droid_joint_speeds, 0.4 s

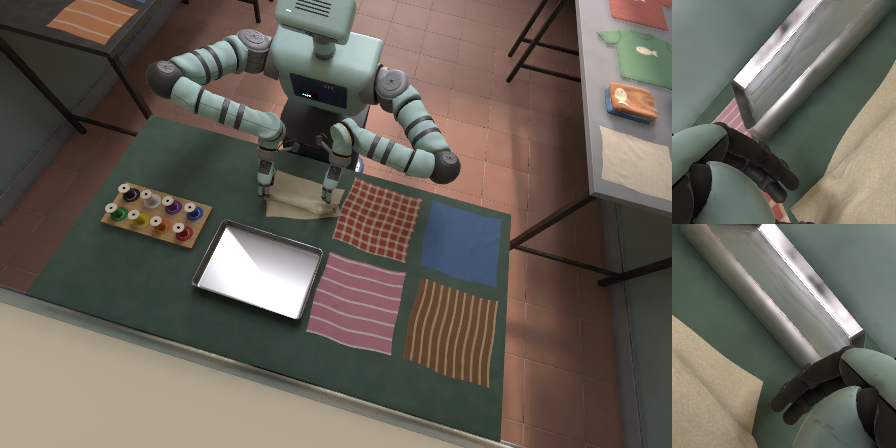R joints 117 54 -95 131 -152 95 -99, 478 -66 835, 0 0 -100, 100 0 0, 32, tips 12 17 104, 18 61 105, 3 62 105. L joints 91 64 -64 143 95 -119 137, 447 123 857, 0 0 -100, -100 -1 0, 26, tips 13 -20 105, 18 -59 105, 3 -59 105. Torso joints 118. Base. Camera 960 219 1754, -42 -4 -91, -27 96 8

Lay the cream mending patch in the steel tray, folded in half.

[-0.01, 0.00, 0.00, 0.00, -0.01, 0.00, 0.00, 0.60, 0.000, 0.000, 0.000, 0.000, 0.000, 0.000, 0.000, 0.000, 0.000, 0.08, 0.09, 0.14, -0.09, 0.18, 0.04, -0.17, 0.80, 0.000, 0.003, 0.001, 0.000, 0.002, 0.002, 0.000, 0.004, 0.001, 0.002, 0.000, 0.000, 0.000]
